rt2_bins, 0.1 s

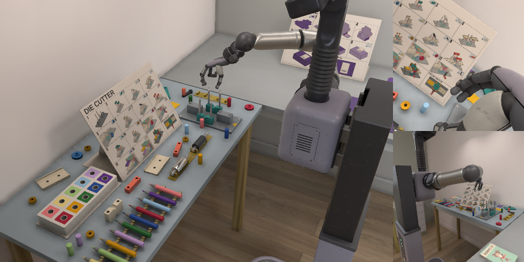R 469 -205 232, 0 34 -94, 100 -1 0, 39, tips 13 13 104, 20 65 105, 5 65 105, -8 34 56. Base. Camera -113 1022 1007, 37 -72 -59, -89 -46 0

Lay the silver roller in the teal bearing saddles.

0 128 143 122 122 127 128 130 128 128 128 128 128 128 128 128 128 128 128 128 128 128 128
